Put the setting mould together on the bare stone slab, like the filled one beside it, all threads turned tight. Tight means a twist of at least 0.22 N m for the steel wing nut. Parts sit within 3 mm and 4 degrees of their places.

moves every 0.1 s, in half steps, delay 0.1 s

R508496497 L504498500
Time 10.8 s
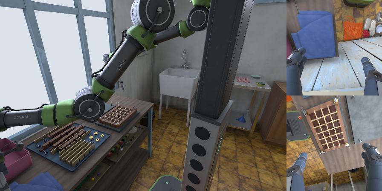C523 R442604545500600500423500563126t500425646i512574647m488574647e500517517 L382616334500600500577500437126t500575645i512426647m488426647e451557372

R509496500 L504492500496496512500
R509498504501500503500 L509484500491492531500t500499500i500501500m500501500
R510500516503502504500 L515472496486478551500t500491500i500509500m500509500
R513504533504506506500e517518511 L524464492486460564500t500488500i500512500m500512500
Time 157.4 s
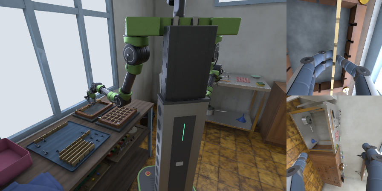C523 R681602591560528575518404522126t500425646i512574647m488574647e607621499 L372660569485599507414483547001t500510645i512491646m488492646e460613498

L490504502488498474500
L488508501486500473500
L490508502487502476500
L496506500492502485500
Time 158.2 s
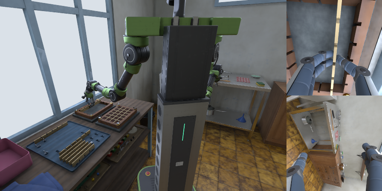C523 R680602591560528575517404522126t500425646i512574647m488574647e607621499 L370662569503600498412504548001t500510645i512491646m488492646e450606505

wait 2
L500496500
hold
L498496499
hold
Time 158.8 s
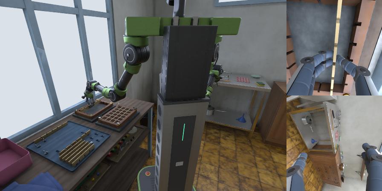C523 R680602591560528575517404522126t500425646i512574647m488574647e607621499 L370662569503600498412503548001t500510645i512491646m488492646e450606505

hold
L501510498501500503500
L502524496503500504500
L502528496
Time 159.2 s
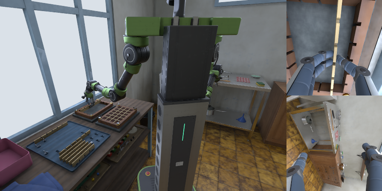C523 R681602591560528575518404522126t500425646i512574647m488574647e607621499 L370663569502600498412503548001t500510645i512491646m488492646e450606505

L502522496t500494497i500507497m500507497
Lt500498499i500502499m500502499
Lt500501500i500499500m500499500
Lt500502500i500498500m500498500
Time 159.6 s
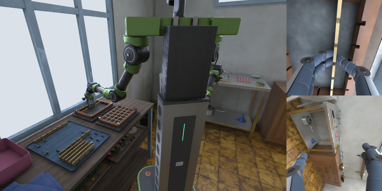C523 R680602591560528575517404522126t500425646i512574647m488574647e607621499 L370666569502600499412502548002t500511645i512491646m488491647e450607505

Lt500503500i500496500m500497500
Lt500503500m500496500
Li500497500m500496500
Li500498500
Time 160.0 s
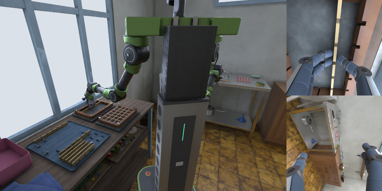C523 R680602591560528575517404522126t500425646i512574647m488574647e607621499 L370666569502600499412502548009t500514645i512488646m488488647e450607505

Lt500501500
Li500499500
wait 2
L501486498500498500500
L500472496500494500500t500501500i500499500m500499500
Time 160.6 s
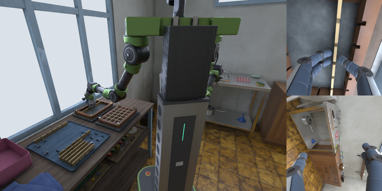C523 R680602591560528575517404522126t500425646i512574647m488574647e607621499 L370666569502600499412502547012t500515645i512486647m488486647e450607505

L495456488500480500500
L491448478500460500500
L482456464500430500500
L476470450499402502500
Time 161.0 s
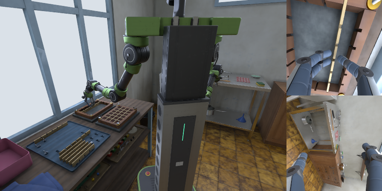C523 R681602591560528575517404522126t500425646i512574647m488574647e607621499 L369659566502600500404502529014t500516645i512485647m488485647e450607505

L469486440499380502500
L464494433499366502500
L461496430499358502500
L462496428499358502500
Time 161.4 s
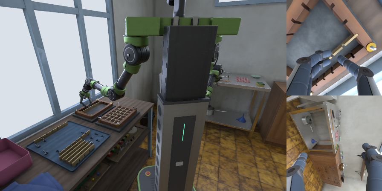C523 R681602591560528575517404522126t500425646i512574647m488574647e607621499 L363658556502600501409502459014t500516645i512485647m488485647e445603507

L468496438505376507500
L475496447510398512500
L482498455515416514500
L484496461517424515500
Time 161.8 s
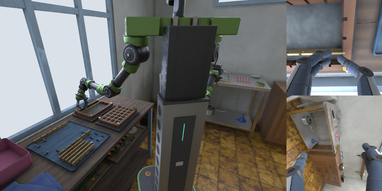C523 R680602591560528575517404522126t500425646i512574647m488574647e607621499 L358657547495600506452503412014t500516645i512485647m488485647e440599508

L484498461520428514500
L484498461520428514500
L484500461522428513500
L485500462523430511500
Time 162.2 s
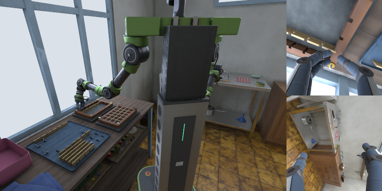C523 R680602591560528575517404522126t500425646i512574647m488574647e607621499 L355657540483598513492511401014t500516645i512485647m488485647e439600504

L485500462526430511500
L485498462526430511500
L484498461527430509500
L484498461529428510500
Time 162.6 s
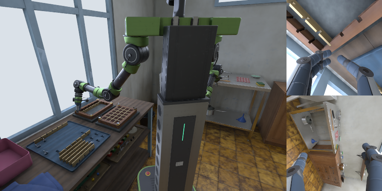C523 R680602591560528575517404522126t500425646i512574647m488574647e607621499 L352657534470594517530526408014t500516645i512485647m488485647e439602499

L477498451535410506500
L472498439542390501500
L467498430546374492500
L465498427546368483500
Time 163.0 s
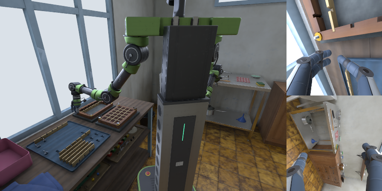C523 R680602591560528575517404522126t500425646i512574647m488574647e607621499 L348657526459589517573544447014t500516645i512485647m488485647e438603493

L463498426544366475500
L464498429541368471500
L470496438533384469500
L476496450523404471500
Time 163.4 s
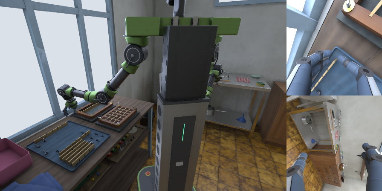C523 R680602591560528575517404522126t500425646i512574647m488574647e607621499 L341657514462592508591535521014t500516645i512485647m488485647e430600485

L480496459519420471500
L481496462515428474500
L483498463512430475500
L482496464511430474500
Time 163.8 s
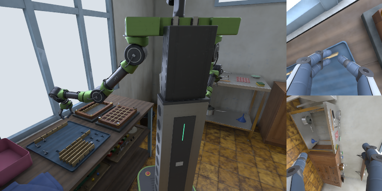C523 R680602591560528575517404522126t500425646i512574647m488574647e607621499 L338657507475597503576518562014t500516645i512485647m488485647e424594481

L480496463510428476500
L479496461508424475500
L473498451507404472500
L467496439506382470500
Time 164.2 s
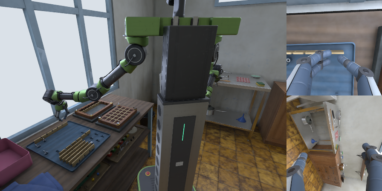C523 R680602591560528575517404522126t500425646i512574647m488574647e607621499 L335657501490599500543505590014t500516645i512485647m488485647e418589477

L465498431506366478500
L465498427505358489500
L468502429504356497500
L469506431502360501500
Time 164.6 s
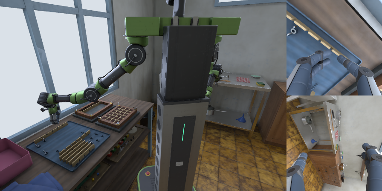C523 R680601591560528575517404522126t500425646i512574647m488574647e607621499 L329658489501600499466501594014t500516645i512485647m488485647e420591472

L472516439501374503500
L475524447500394504500
L481526462498422504500
L488520474498450504500
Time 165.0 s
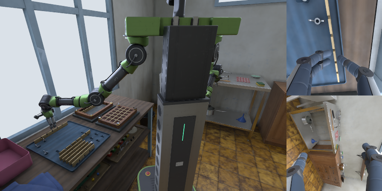C523 R680602591560528575517404522126t500425646i512574647m488574647e607621499 L324661480501600500416500555014t500516645i512485647m488485647e424596471

L495512487499474502500
L501504494
hold
hold
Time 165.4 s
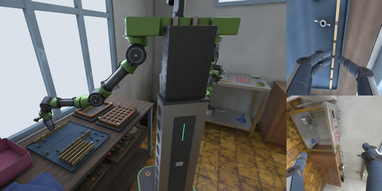C523 R680602591560528575517404522126t500425646i512574647m488574647e607621499 L323663479500600500411500545014t500516645i512485647m488485647e425596471

hold
hold
hold
L504498497
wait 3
L503504499
L503512499
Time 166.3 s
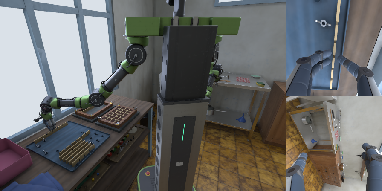C523 R680602591560528575517404522126t500425646i512574647m488574647e607621499 L323663478500600500411500545014t500516645i512485647m488485647e425596471

L503520499
L501524498
L503528499
L503528499
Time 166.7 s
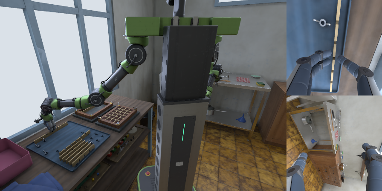C523 R680602591560528575517404522126t500425646i512574647m488574647e607621499 L323667479500600500411500545014t500516645i512485647m488485647e424596471

L503522499
L501514498
hold
hold
